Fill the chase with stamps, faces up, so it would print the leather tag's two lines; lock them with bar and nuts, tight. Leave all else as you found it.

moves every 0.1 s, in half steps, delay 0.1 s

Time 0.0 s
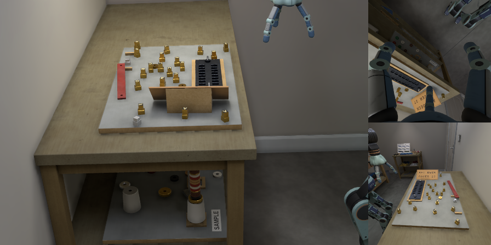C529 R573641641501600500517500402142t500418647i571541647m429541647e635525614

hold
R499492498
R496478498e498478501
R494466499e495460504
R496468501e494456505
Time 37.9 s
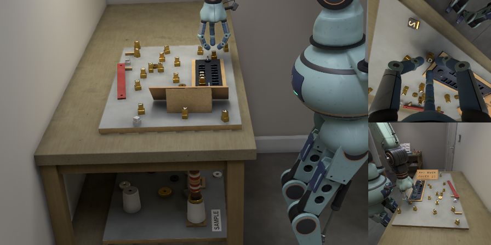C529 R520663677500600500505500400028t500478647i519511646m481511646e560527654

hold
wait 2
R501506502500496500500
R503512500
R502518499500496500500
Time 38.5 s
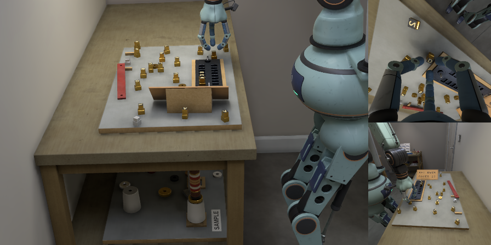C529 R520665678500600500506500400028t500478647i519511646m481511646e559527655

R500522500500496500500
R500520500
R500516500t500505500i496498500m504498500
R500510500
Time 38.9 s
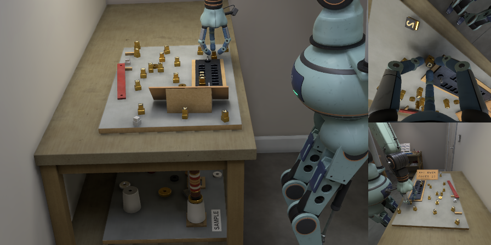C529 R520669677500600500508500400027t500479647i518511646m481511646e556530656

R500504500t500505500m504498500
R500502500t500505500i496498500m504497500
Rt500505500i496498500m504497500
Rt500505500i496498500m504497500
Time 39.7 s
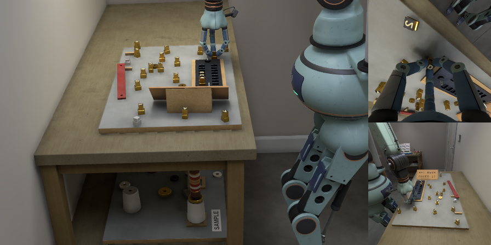C529 R520669677500600500508500400013t500488647i513508647m486508647e556530657

R500490500t500505498i492496497m509496496
R500482500
R500466500i492497497
R502454499
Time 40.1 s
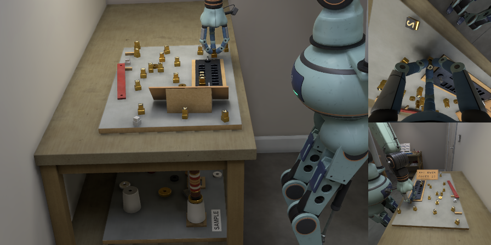C529 R520665677500600500508500400011t500489646i513507647m487507647e558528655

R499456493
R496468485
R488484463499504498500
R480496438499506498500
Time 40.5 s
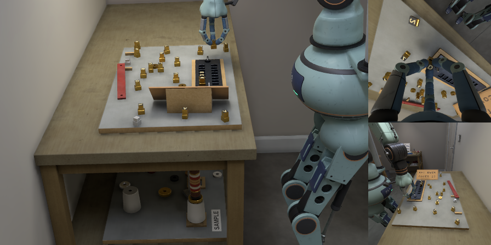C529 R520658675500600500508500400011t500489646i513507647m487507647e563524652

R475500414500508500500
R473500398498508501500
R470500392498508501500
R470500395498510501500
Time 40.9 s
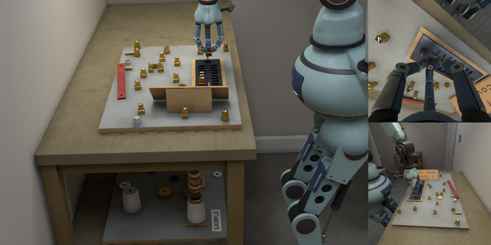C529 R513658653500600501501501400011t500489646i513507647m487507647e561524642

R473500405498508501500
R480504426497506500500t500504499i491498497m508497497
R487512453497504500500
R494520477
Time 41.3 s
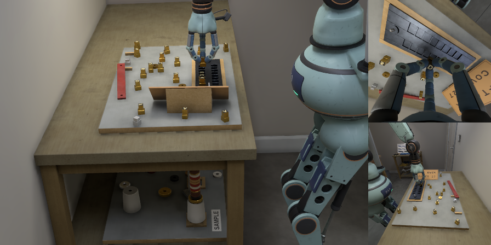C529 R509660637500600501496501400011t500489647i512508647m487507647e558525635

R495522491
R499524498
R500518500
R500510500t500503498i492497496m509498496
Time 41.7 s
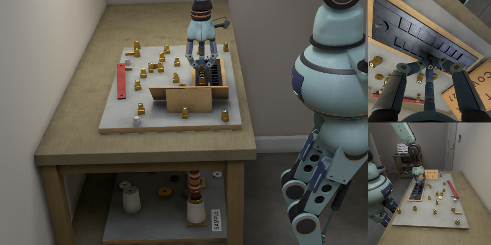C529 R508664636500600500496500400011t500489647i512508647m487507647e554528635

R500504500
hold
hold
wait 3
R500502503500496500500
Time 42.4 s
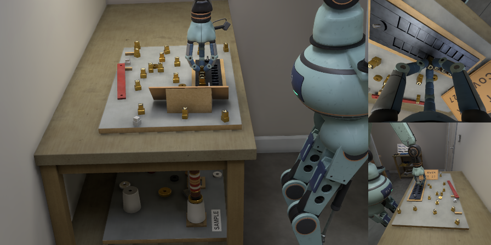C529 R508665636500600500496500400011t500489646i512508647m487507647e554528635

R499506506500492500500
R501506504500492500500
hold
R500500500
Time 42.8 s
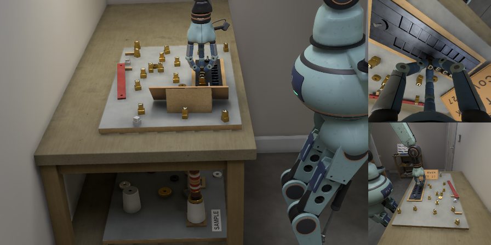C529 R508666637500600500501500400011t500489646i512508647m487507647e553528635

Rt500502499m510498496
hold
hold
R499502498i491497495
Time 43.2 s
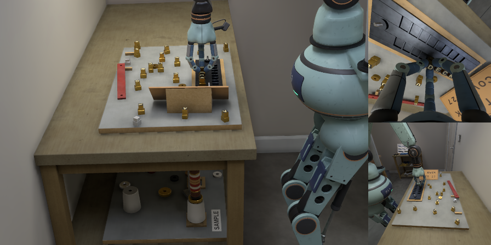C529 R508666637500600500501500400011t500489646i512508647m487508647e553529635

R499504498
R500506500
R500506500
R500506500
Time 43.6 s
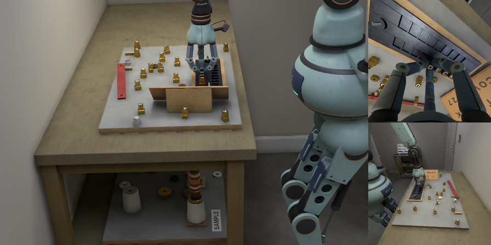C529 R508667637500600500501500400011t500489646i512508646m487508647e552529635

R500504500
hold
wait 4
Rt500501500i495499498m505499498
Rt500501500i499500500m501500500
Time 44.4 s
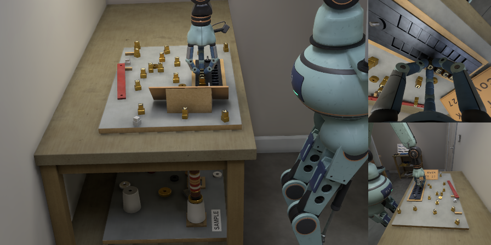C529 R508668636500600500501500400011t500489646i512508646m487508647e552530635

Rt500498500i502501500m498501500
Rt500496500i504502500m496502500
Rt500495499m496502499
Rt500496500i503502500
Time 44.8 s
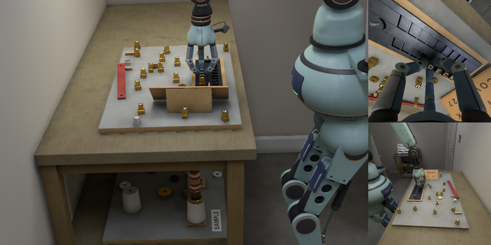C529 R508668637500600500501500400017t500486647i515509647m485509647e552529635

Rt500496500i501500500m499501500
hold
Rm501499500
R500498500m501499500
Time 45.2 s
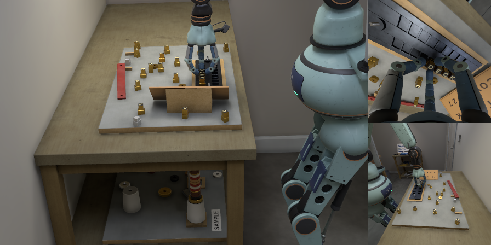C529 R508668637500600500501500400022t500481647i517510647m483510647e552529635

R500496500
hold
hold
hold
R500496500
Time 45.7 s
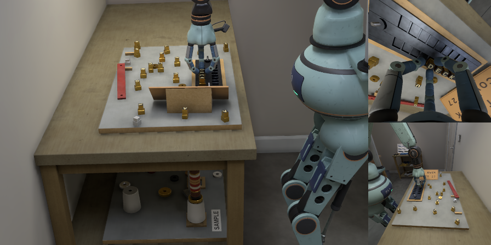C529 R508667637500600500501500400022t500481647i517509647m484509647e552529635

R500490500
R500482500
R498478501
R494480505
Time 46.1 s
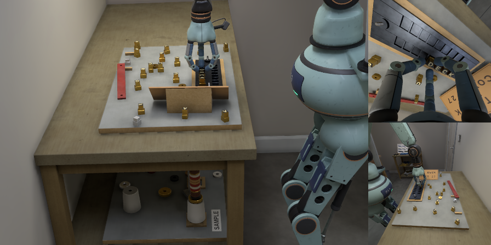C529 R508664637500600500501500400022t500481647i517509647m484509647e555527635

R485486510t500497500i502502500m497502500
R464492522500502500500
R443498534
R420500548
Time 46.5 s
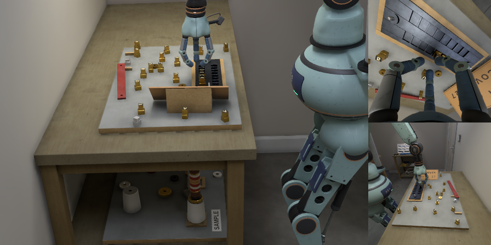C529 R501662641500600500500500400027t500479647i518511647m481511647e552529637

R407500557500502500500
R402500560
R399500563501502502500
R398500561501502502500
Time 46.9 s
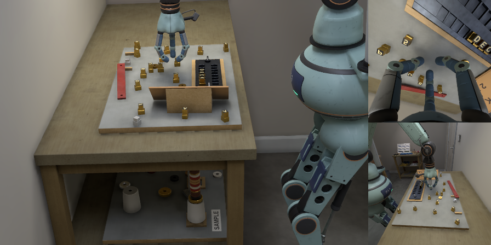C529 R480662654500600500499500400028t500478647i519511647m481511647e541539643

R399500560501502502500
R401500559501502502500
R404500559501502502500
R416504552
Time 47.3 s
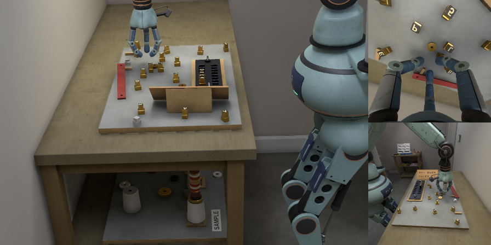C529 R458662667501600500497500400028t500478647i519511647m481511647e530554650

R429506543
R450506528500502503500
R474506516
R489504506
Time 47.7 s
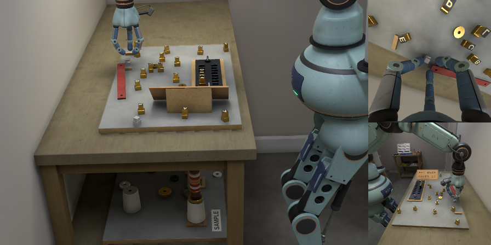C529 R447663674500600499496499400028t500478647i519511647m481511647e524566654

hold
hold
hold
hold
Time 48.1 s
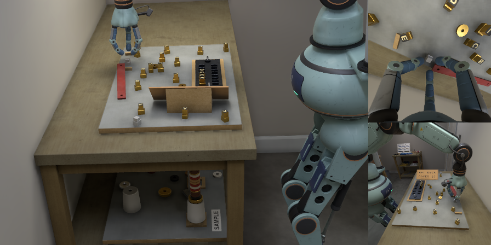C529 R447663674500600500496500400028t500478647i519511647m481511647e524566654

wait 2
R497508500502498499500
R496516501502496499500
R496524501
R497528500
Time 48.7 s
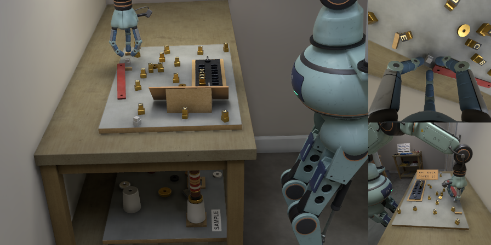C529 R446665674500600500498500400028t500478647i519511647m481511647e523569654

R499526498
R500518500t500505500i496497500m505497500
R500510500
R500506500t500505500i495497500m505497500
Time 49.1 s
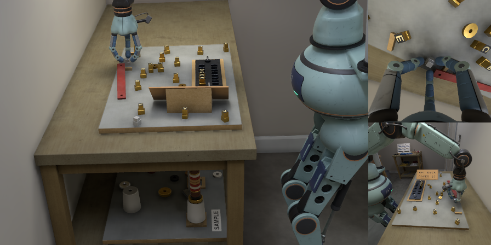C529 R446670674500600500498500400027t500479647i518511647m481511647e522571654

Rt500505500i495497500m505497500
Rt500505500i495497500m505497500
Rt500505500i499499500m501499500
Rt500501499i497498498m504498498
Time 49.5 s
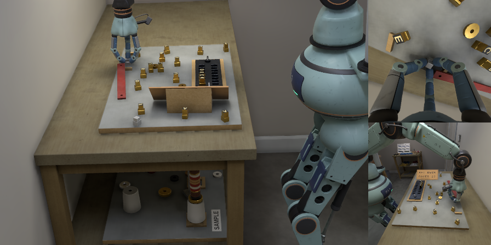C529 R446671674500600500498500400014t500486647i514508648m486508648e522571654

Rt500504497i492496495m508496495
Rt500504497m509495495
Rt500505498m508496496
R500492500i492497497
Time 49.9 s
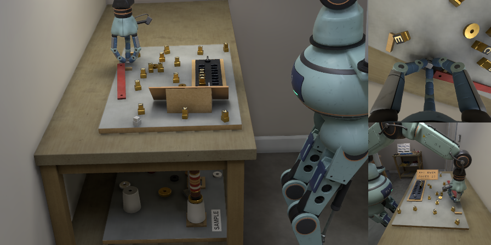C529 R446671674500600500498500400012t500487646i513507646m487507647e522571654

R501482502
R501466502
R502454499
R505456496
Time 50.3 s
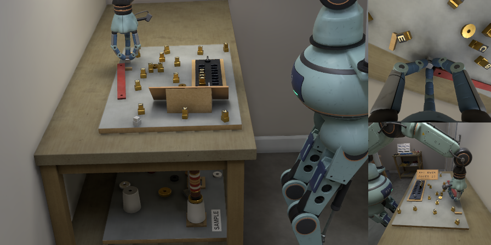C529 R446666674500600500498500400012t500487646i513507647m487507647e524568653

R515470493500498500500
R536486481
R558494467
R581498456
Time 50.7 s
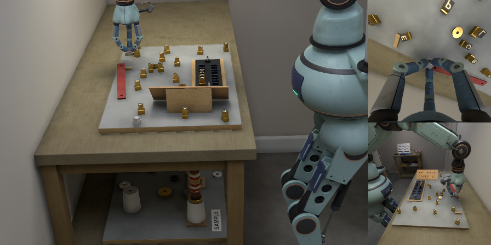C529 R452660671500600500499500400012t500487646i513507647m487507647e529557651

R594500451
R602500447
R605500445m508498497
R606500443
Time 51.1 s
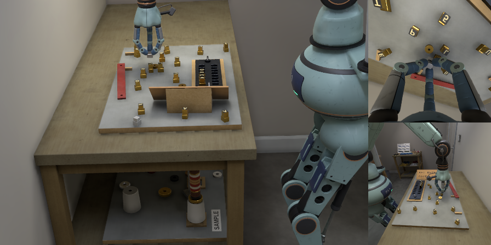C529 R472660660499600501499501400012t500487646i513507647m487507647e540541645

R605500445
R603500446499498498500
R600502448
R588502453
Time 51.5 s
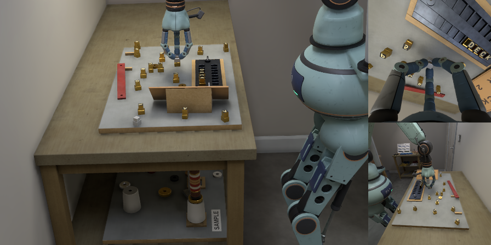C529 R492660650499600501499501400012t500487646i513507647m487507647e549532641

R570504463
R545510476
R522518489
R507522496
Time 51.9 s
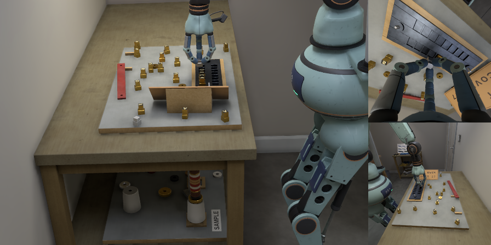C529 R508662641499600500500500400012t500488646i513507647m487507647e556527637

R502522499
R500518500
R500512500i491498496
hold
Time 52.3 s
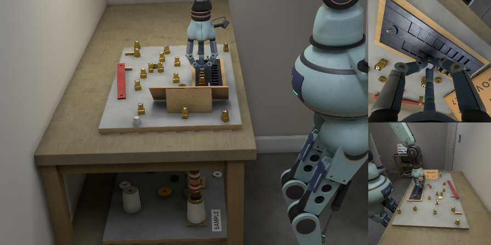C529 R509666641500600500500500400012t500488646i513507647m487507647e553529637

hold
hold
hold
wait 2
R501502502494500499500
